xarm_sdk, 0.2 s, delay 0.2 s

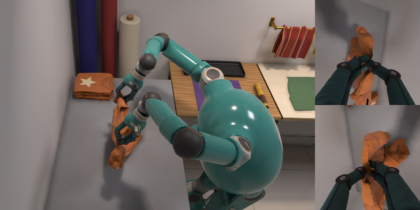R 502 -162 241, 47 1 -88, -88 -1 -47, 0, tips 0 -3 145, 12 5 146, -12 4 147. L 495 99 243, 47 1 -88, 88 0 47, 0, tips 0 6 146, 12 -5 147, -12 -4 147. Base. Camera 484 1099 1290, -9 -76 -65, -100 5 9
right.set_servo_cartesian([502.0, -161.8, 240.7, -151.8, 0.3, -88.9])
right.set_gripper_position(0)
right.move_thumb(0.0, -3.4, 145.2)
right.move_index(11.5, 5.0, 146.5)
right.move_middle(-11.5, 3.9, 147.4)
left.set_servo_cartesian([494.7, 99.0, 243.1, 151.7, -0.4, 90.2])
left.set_gripper_position(0)
left.move_thumb(0.0, 6.4, 145.9)
left.move_index(11.5, -4.5, 147.5)
left.move_middle(-11.5, -3.9, 147.4)
base.move(0.0, 0.0, 0.0)

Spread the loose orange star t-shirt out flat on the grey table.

right.set_servo_cartesian([494.0, -158.1, 298.5, -147.9, 0.5, -88.8])
right.move_thumb(0.0, 27.4, 123.4)
right.move_index(11.5, -19.4, 132.4)
right.move_middle(-11.5, -22.9, 131.1)
left.set_servo_cartesian([487.2, 104.2, 301.4, 147.3, -0.4, 90.2])
left.set_gripper_position(2)
left.move_thumb(0.0, -26.0, 123.7)
left.move_index(11.5, 22.6, 130.9)
left.move_middle(-11.5, 23.2, 130.9)
